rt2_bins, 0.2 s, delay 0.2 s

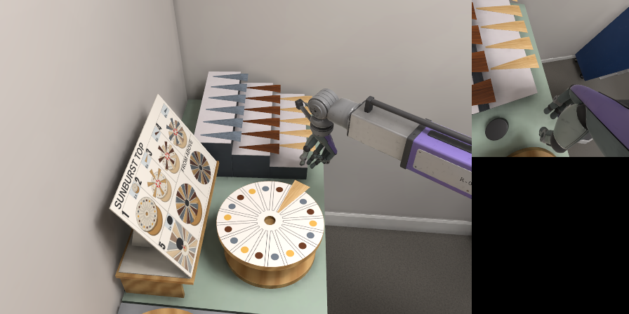R 578 -361 142, 46 32 -83, -67 -49 -56, 24, tips 15 28 122, 24 67 123, 6 67 123, -8 31 78, -18 32 71. Base. Camera 633 624 1109, 12 -71 -69, -99 -13 -4

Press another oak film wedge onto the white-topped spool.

0 116 90 115 132 115 92 189 128 128 128 128 128 128 128 128 128 128 128 128 128 128 128 128 128 128
